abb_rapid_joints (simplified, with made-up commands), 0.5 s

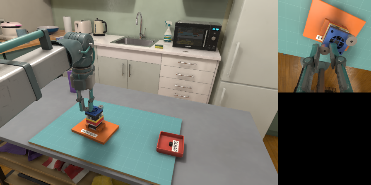R joints -4 96 102 102 0 -97 167, 707 47 922, 0 0 -100, 30 -96 0, 19. Torso joints 585. Camera 258 -292 1271, 85 26 -47, 31 -95 4
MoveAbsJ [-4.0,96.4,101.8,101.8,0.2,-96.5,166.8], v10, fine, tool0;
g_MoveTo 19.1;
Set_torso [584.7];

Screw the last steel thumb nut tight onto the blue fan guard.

MoveAbsJ [-4.0,96.4,101.6,101.6,0.0,-96.6,110.4], v10, fine, tool0;
g_MoveTo 34.1;
